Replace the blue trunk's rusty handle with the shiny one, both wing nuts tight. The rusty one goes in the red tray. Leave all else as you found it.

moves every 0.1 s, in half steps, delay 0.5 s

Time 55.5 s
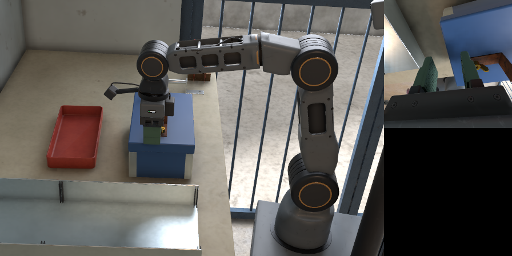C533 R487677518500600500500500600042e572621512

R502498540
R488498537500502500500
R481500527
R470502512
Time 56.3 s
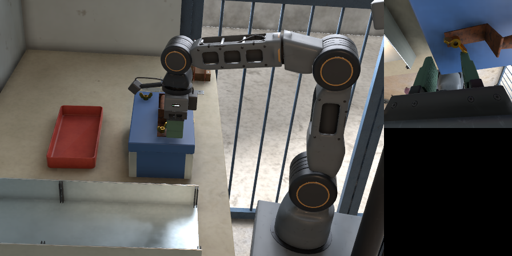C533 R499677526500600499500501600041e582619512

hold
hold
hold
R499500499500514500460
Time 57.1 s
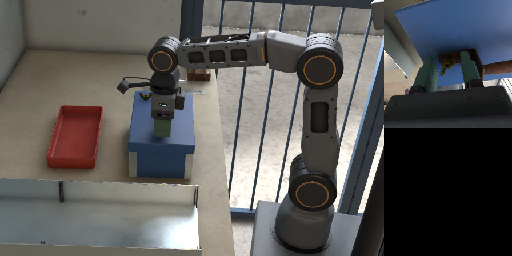C533 R492679530500600499501501600041e575620513

hold
hold
hold
hold
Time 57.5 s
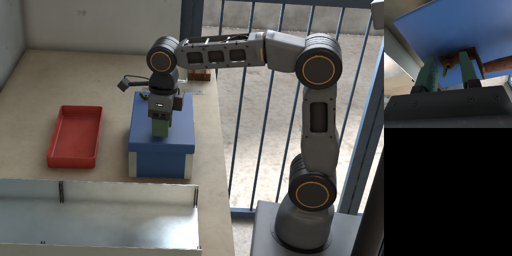C533 R492679529500600500513500599033e574620513

hold
R500496500
R500494500
hold
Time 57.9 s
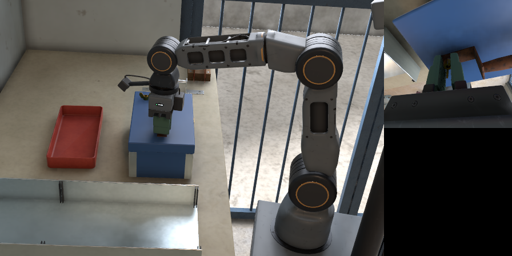C533 R492679529500600499513501599012e574620513

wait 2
R500494500
R497490500
R489486500500492500500
R479484498501482499500
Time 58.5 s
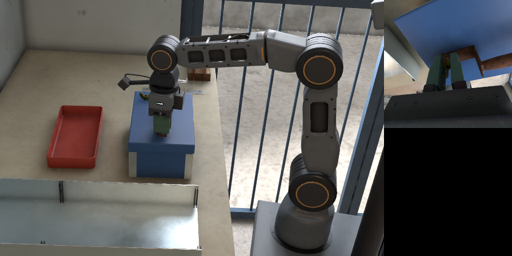C533 R492678529500600499513501599012e574620513

R465488498500470500500
R455498500500462500500
R456508501500464500500
R466514500500472500500
R479518498499482501500
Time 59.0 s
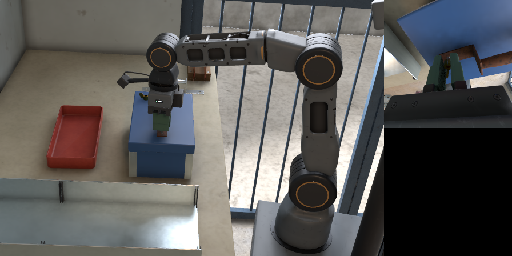C533 R491677529499600499511501599012e574620514

R492522500
R500520500
R500514500500500500518
hold
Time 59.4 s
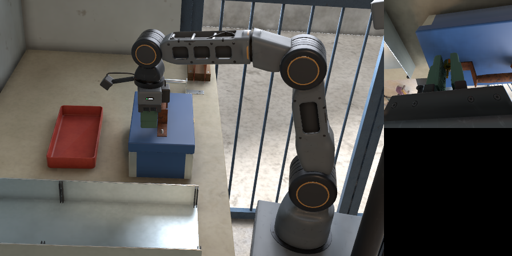C533 R482676529500600500487500599012e565622515

hold
hold
hold
hold
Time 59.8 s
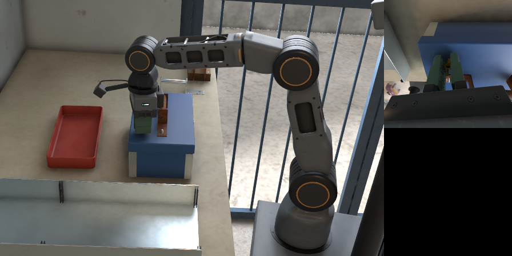C533 R480680529500600499479501598012e563623515

hold
hold
R500492500
R500484500501502501500
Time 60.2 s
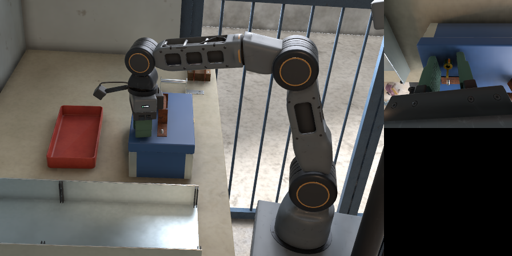C533 R480681529500600499479501598030e562623515

R500470500503510503500
R499456501501522504500
R499446501501544510500
R499442504503564517500
R507446513501580521500
R515458524498590524516
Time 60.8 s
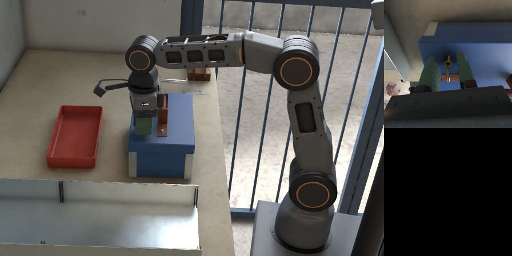C533 R480678529499600500480500598030e563623515

R531474537494594528500
R541486547490594530500
R548492554486592531500
R548498554483590531500
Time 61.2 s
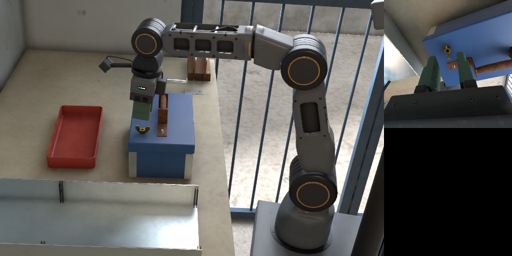C533 R480667530491600503517499599030e566622514

R542502549481580530500
R534506540481568527500
R521508524486550520500
R510506513491532511500
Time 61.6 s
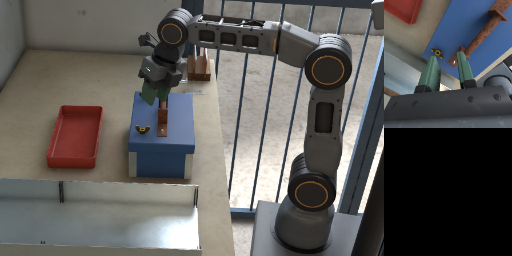C533 R487662538474596509575514564035e579620513

R503504506497514506500
R501502501499504501500
hold
hold
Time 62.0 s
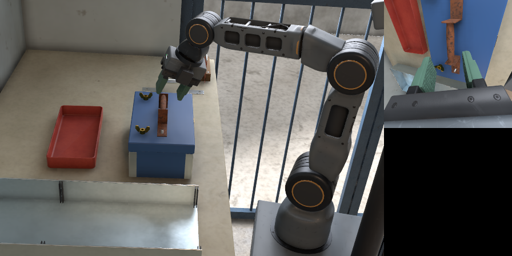C533 R495663548461591514592538513046e591620508

R496510501
R490522504
R484534507
R483540508500498500500
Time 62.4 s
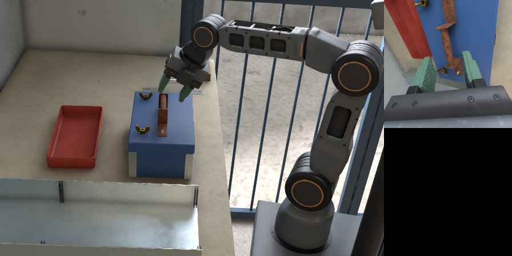C533 R496663549459590516591542502046e594620507

R482540507
R484534507500500500460
R490524504500500500460
R494516503500500500460
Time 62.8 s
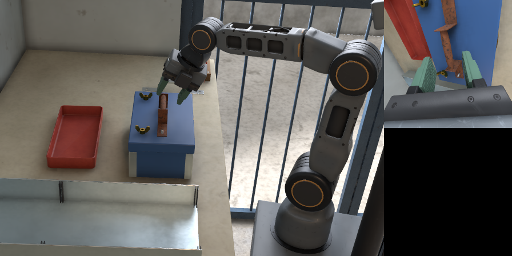C533 R494666550459590516591542502046e593620508

R496506501
R497502500500500500460
hold
hold
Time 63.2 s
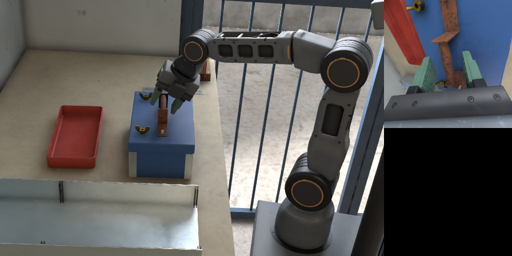C533 R491674551459590515591541503046e588620510

hold
hold
hold
R500492500
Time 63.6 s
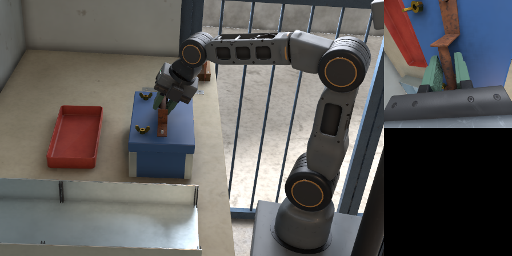C533 R490676551459590515591541503018e587619510

R500484500
R500480500
R500480500
R496468501
R486456503
R466458502
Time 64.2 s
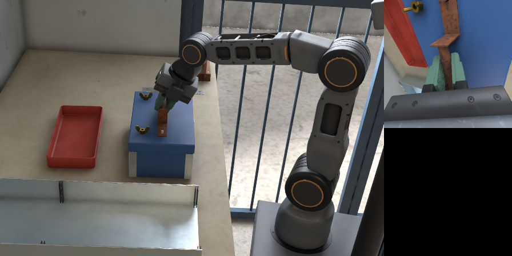C533 R490675551459590515591541503014e587619510

R448468504500498500500
R422480506
R404488507501498501500
R390498510
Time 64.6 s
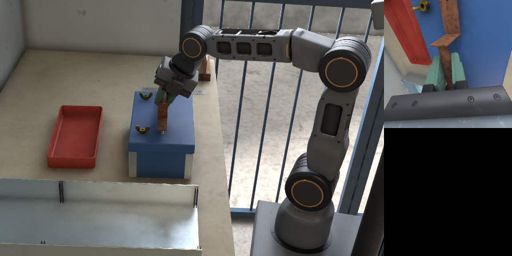C533 R489670551459590515591541503014e587619510

R381504510501498501500
R382516511
R391524509501498501500
R405534509500498503500
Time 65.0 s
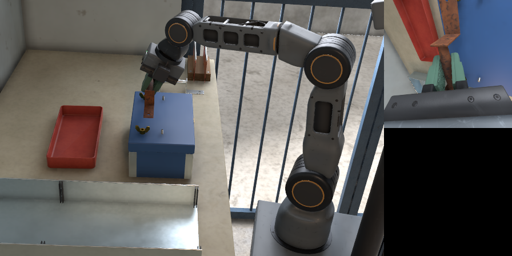C533 R479663552459590515591541503014e578620514

R418542508500496503500
R438544505
R458540502
R475528503
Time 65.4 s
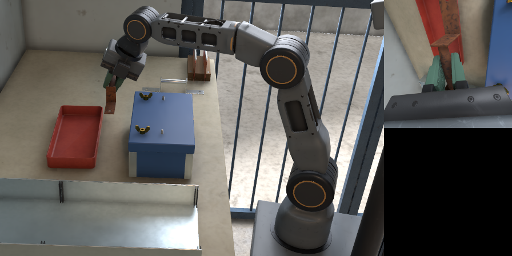C533 R454664554459590515591541505014e555626521

R486518503
R493508501
hold
hold
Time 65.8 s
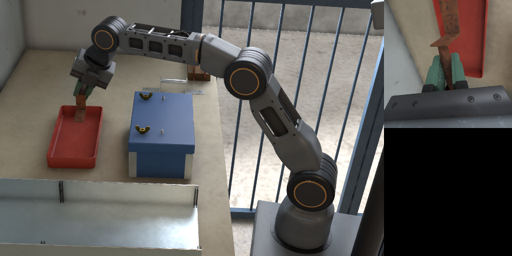C533 R436672555458590514591541506014e538636525

hold
R501510499
R501524499499498499500
R500544500
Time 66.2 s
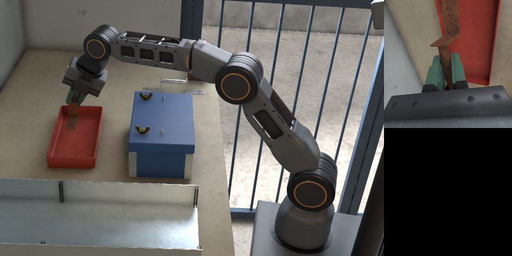C533 R432677556458590514591542506014e535639526

R501560501
R501566499
R501560499499500499500
R501556499
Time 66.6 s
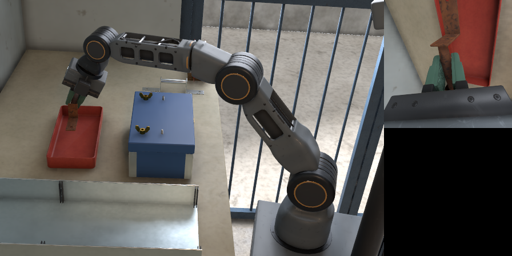C533 R432679556458590514591542506014e535639526

R501550501
R501532499
R500518500500500500528
R500506500
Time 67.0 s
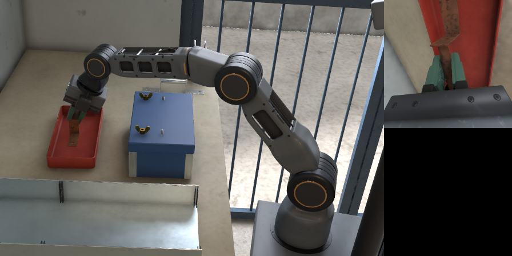C533 R432691556458590513591541507014e534639526

hold
hold
hold
hold
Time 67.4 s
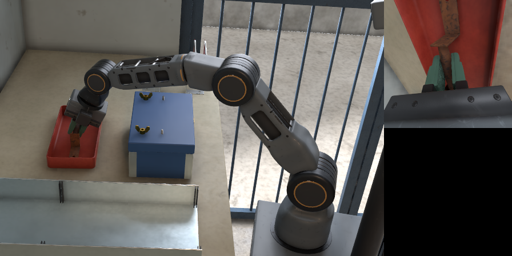C533 R432700555459590513591541507014e533641526

hold
hold
hold
hold
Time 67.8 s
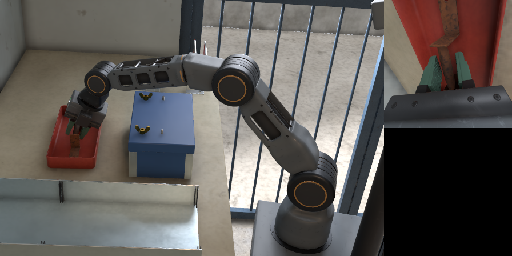C533 R432701556459590513591541507031e533641526

R504492499
R509482497
R511464497504496499500
R511448497507492496500
R509432497510486493500
R506420497511480492500
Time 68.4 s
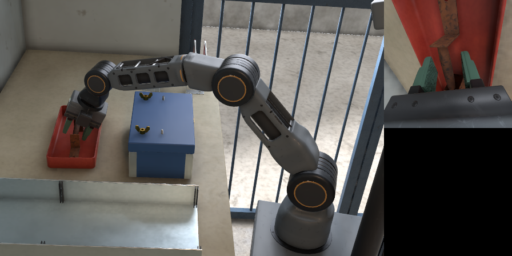C533 R433701556459590513591540507042e533641526

R504414499514476489500
R503412503517474486500
R506420509517474486500
R515430519516474487504
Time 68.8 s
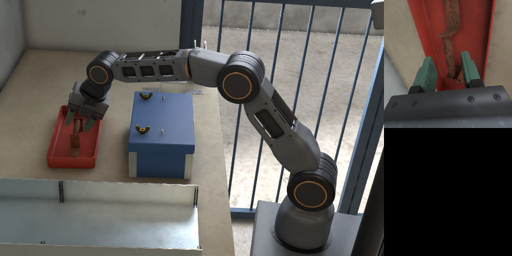C533 R435692555460591514592538512042e536638525

R532450539516474487500
R549468558517472486500
R563484576516472485500
R571494584514474486500
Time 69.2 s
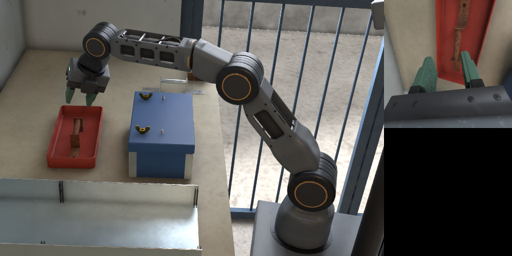C533 R436673555465592518590528532042e535639525

R574500587514474486500
R574500587514474483500
R575500588514472483500
R575500588514472483500
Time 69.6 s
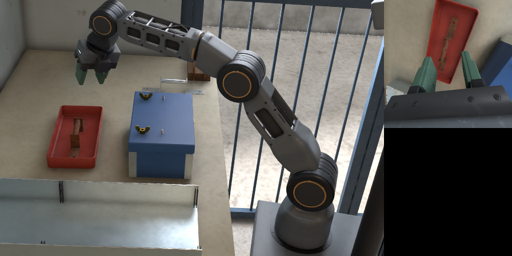C533 R444664565470593523584514553046e536638527

R575498588514474483500
R575500588513474482500
R575500588511472483500
R574498587511472483500
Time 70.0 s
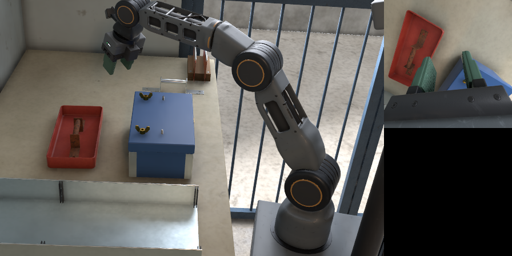C533 R460664584476593527572498569046e545633531

R573500586512474480500
R570504583512474480500
R560516570512474480500
R547530557512474480500
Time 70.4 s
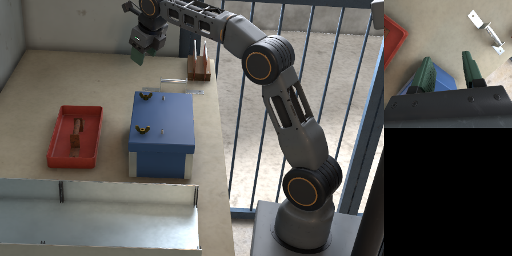C533 R476664603481593532555483582046e551631536

R528550534509474480500
R515566516509474480500
R507570504510476482500
R501562501507478485500
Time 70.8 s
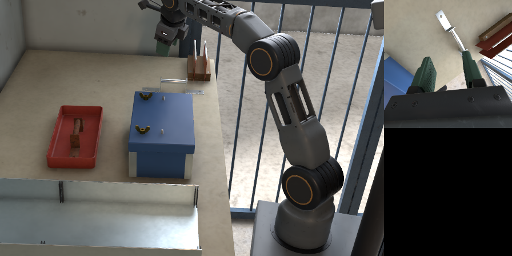C533 R491664621487592536535470589046e555632542

R500546500504484487500
R500530500503490492500
R499514499
hold
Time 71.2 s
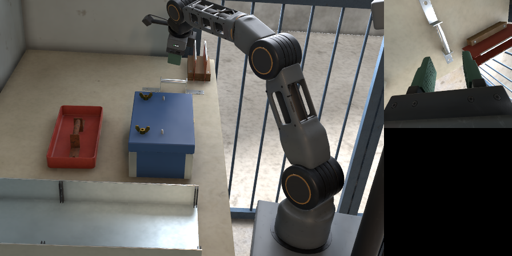C533 R497676627493591541512460591046e556632544

hold
hold
R500508503
R498520510
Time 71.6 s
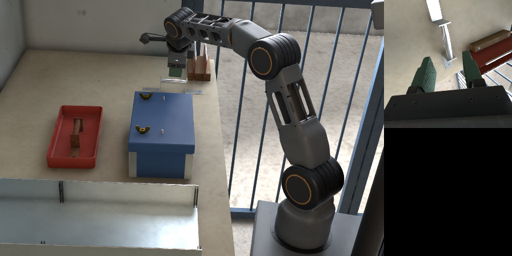C533 R497685628496590543499456590046e556633544

R498536518
R497546523
R497548523500502500500
R498542521
R498536518
